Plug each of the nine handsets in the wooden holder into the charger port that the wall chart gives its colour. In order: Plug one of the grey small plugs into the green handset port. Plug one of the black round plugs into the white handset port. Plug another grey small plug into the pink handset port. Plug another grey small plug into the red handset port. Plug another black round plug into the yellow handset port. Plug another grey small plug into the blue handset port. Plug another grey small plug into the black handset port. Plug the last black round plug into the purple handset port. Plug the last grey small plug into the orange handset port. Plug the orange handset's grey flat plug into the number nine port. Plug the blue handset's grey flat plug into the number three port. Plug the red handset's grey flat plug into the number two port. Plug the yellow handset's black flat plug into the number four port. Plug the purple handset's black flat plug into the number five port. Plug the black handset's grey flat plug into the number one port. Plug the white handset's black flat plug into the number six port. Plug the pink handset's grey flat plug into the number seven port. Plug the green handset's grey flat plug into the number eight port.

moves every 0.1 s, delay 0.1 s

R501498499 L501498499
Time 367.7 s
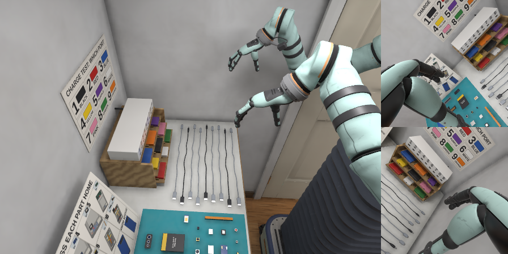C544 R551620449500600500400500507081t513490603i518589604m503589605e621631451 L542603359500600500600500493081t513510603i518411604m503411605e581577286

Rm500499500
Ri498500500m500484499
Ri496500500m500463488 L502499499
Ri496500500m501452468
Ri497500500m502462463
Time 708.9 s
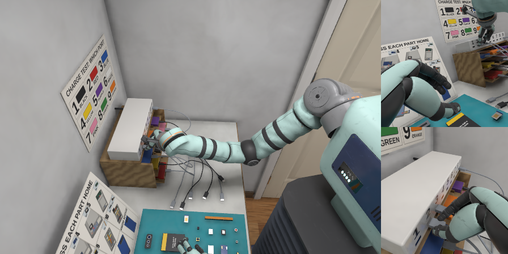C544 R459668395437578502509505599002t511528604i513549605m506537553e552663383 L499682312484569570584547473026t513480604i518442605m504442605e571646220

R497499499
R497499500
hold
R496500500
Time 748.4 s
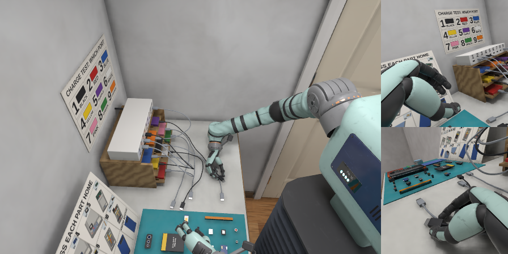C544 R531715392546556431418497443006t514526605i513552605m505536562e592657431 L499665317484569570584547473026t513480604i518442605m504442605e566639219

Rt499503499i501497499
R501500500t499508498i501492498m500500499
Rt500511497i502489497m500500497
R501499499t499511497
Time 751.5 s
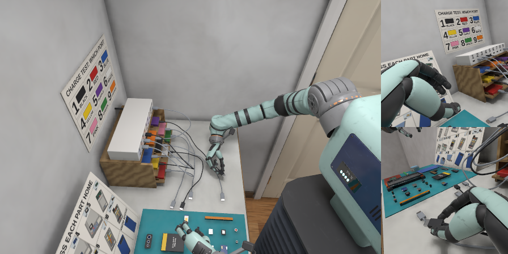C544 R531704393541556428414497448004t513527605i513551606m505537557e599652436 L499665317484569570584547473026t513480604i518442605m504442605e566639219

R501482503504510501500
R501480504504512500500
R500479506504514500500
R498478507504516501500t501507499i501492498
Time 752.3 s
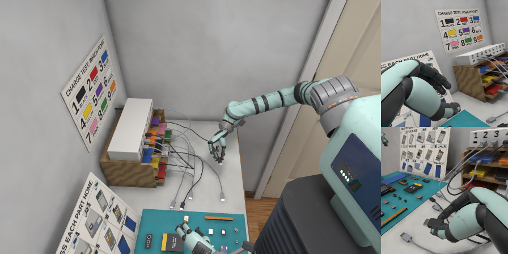C544 R528687398509565424401500489004t513528605i513551606m505537556e617639442 L499665317484569570584547473026t513480604i518442605m504442605e566639219

R493479509501518500500m500500498
R492480509500519500500t501510497i502489497
R491481509500519500500i502490497m500500498
R490481508501518500500e501480509
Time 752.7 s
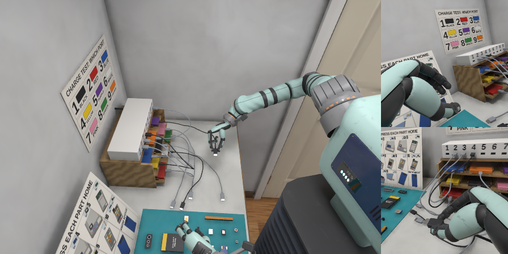C544 R524679403488566426401500517004t513528605i513550606m505537554e621630446 L499665317484569570584547473026t513480604i518442605m504442605e566639219

R489482506501517501500e506501498
R488483506500518501500
R488485507501519500500
R488486508501519500500
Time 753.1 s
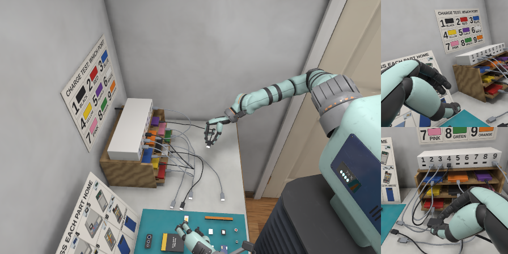C544 R517672406469566432409500542004t513528605i514551606m505537553e624637441 L499665317484569570584547473026t513480604i518442605m504442605e566639219

R487488508500519501500
R486489507500519501500
R485490505500519501500
R484490505499519501500
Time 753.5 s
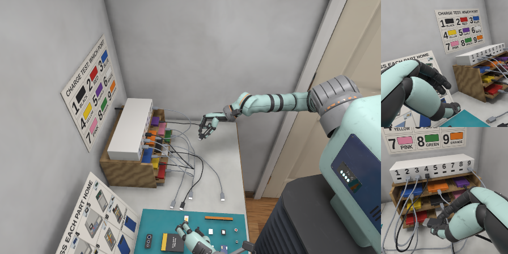C544 R511667410450566444425499566003t513528605i514551606m505537553e622653430 L499665317484569570584547473026t513480604i518442605m504442605e566639219

R482491505499519502500
R481492505499519502500
R480492504499518501500
R479492503500518501500
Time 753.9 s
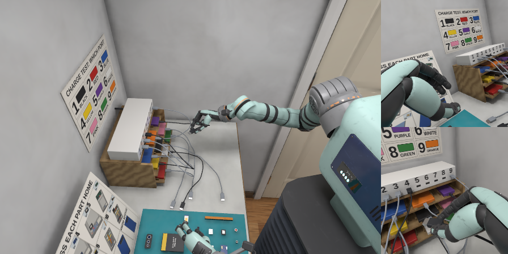C544 R502664414434563459447499584003t513528605i514551606m505537553e610666418 L499665317484569570584547473026t513480604i518442605m504442605e566639219

R478494502500518501500
R476496502499519501500
R474499502499518501500
R472501501500518502500
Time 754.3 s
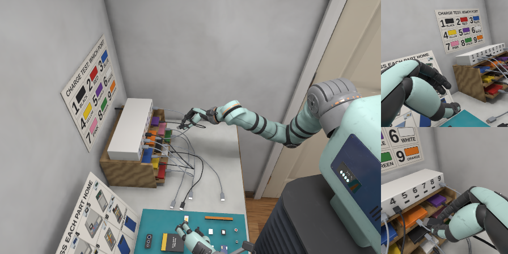C544 R491662416424561478472500596003t513528605i514550606m506537553e593673404 L499665317484569570584547473026t513480604i518442605m504442605e566639219

R470504500500517503500e464503473
R469506500500516503500e466499478
R472507500499513502500e469497483
R476507499497509501500e474496492
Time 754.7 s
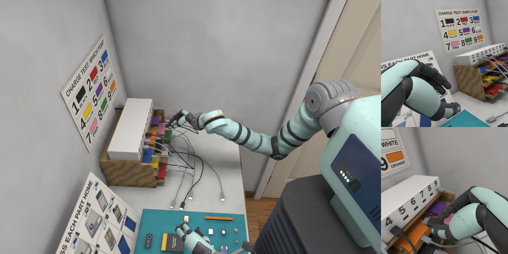C544 R478664418419558497496500600003t513528605i514550606m506537553e579673394 L499665317484569570584547473026t513480604i518442605m504442605e566639219

R480507500495506501500e479495500
R484506501494505501500e483495501
R488505501495503501500
R491504500496502501500
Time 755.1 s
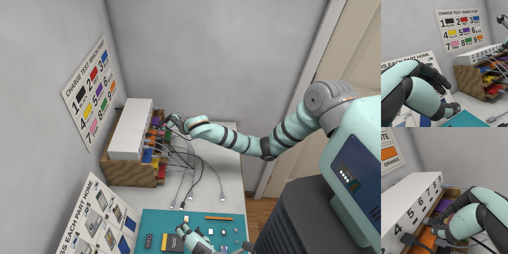C544 R469667418418557500506508600003t513528605i514550606m506537553e571671394 L499665317484569570584547473026t513480604i518442605m504442605e566639219

R494502500497501501500t502507498i501493497
R497501500t501506499i500494498m500500501
R500500500499500500500m500500502
Rm500500503
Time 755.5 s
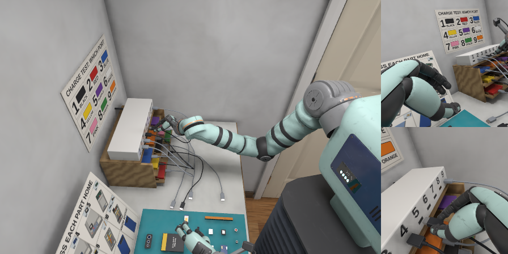C544 R466669419417556499507511599004t514528605i513551606m506537554e570671393 L499665317484569570584547473026t513480604i518442605m504442605e566639219

hold
hold
R500498499502500499500
R499497500503500496500
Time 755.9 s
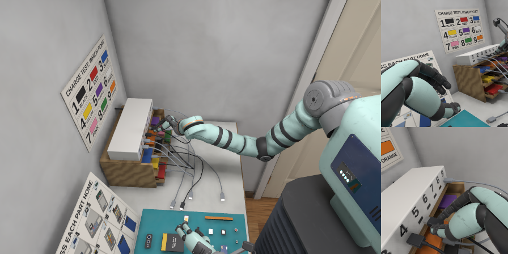C544 R466669419417556499507512599004t514528605i513551606m506537556e569671393 L499665317484569570584547473026t513480604i518442605m504442605e566639219

R499497500505500494500
R498497499506499493500
R498497499506499493500
R498497500506499493500
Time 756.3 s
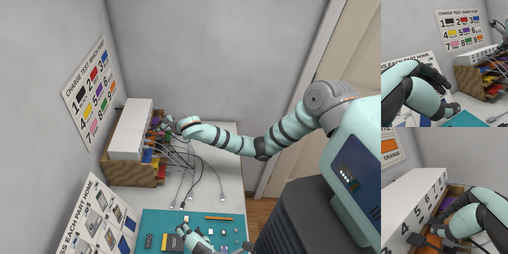C544 R465669419423563503507503600004t514528605i513551606m506537556e566669393 L499665317484569570584547473026t513480604i518442605m504442605e566639219

R499497500504499495500
hold
hold
hold
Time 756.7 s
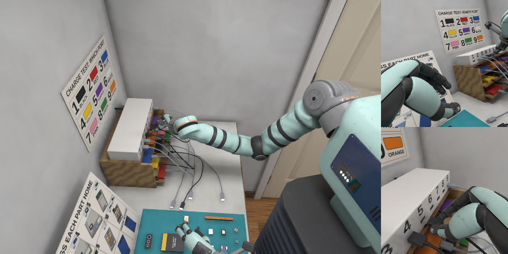C544 R465669419427568506506498600004t514528605i513551606m506537556e564669393 L499665317484569570584547473026t513480604i518442605m504442605e566639219

R500499499
R499499499501500499500
hold
R500499500
hold
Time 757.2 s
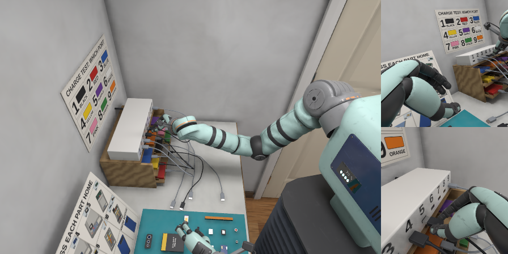C544 R464669419427568506506497600004t514528605i513551606m506537556e564669393 L499665317484569570584547473026t513480604i518442605m504442605e566639219

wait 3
Rt499506498m500499501
R500498500
hold
R499498500
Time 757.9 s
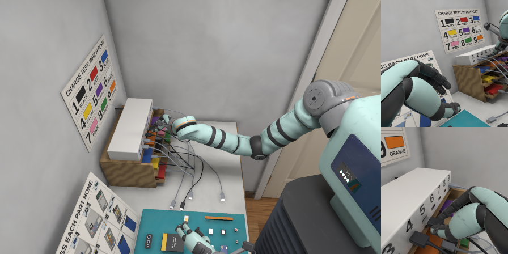C544 R464669419427568506506497600003t513528605i513551606m506536557e563668393 L499665317484569570584547473026t513480604i518442605m504442605e566639219

hold
R499498500
hold
hold
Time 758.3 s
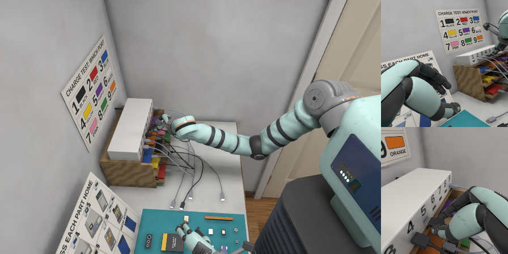C544 R463669419427568506506497600003t512528605i513551606m506536557e563668393 L499665317484569570584547473026t513480604i518442605m504442605e566639219

Rt501507498i501492498
Rm500501499
Rt502507498
hold
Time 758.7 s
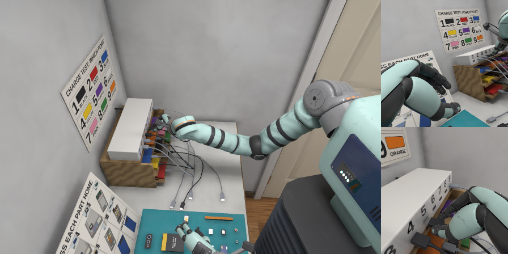C544 R463669419427568506506497600003t512528605i513551606m506537556e563668393 L499665317484569570584547473026t513480604i518442605m504442605e566639219

hold
hold
R501499499500502500500t502509497i502489496
R501499498499503500500t503517494i504481493
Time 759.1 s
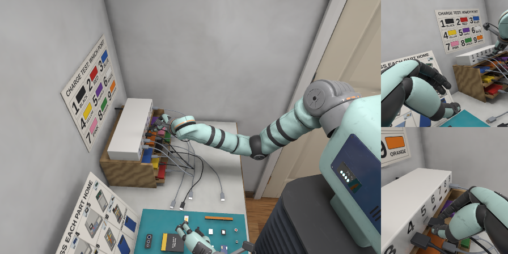C544 R463669419427568507507497600003t513528605i513551606m506537556e562668392 L499665317484569570584547473026t513480604i518442605m504442605e566639219

R500499498499504500500t504527488i506473486m500500499
R500498499499504500500t503528487i504472486m500500498
Rt504529486i503469483
Rt505531484i506468482m500500498
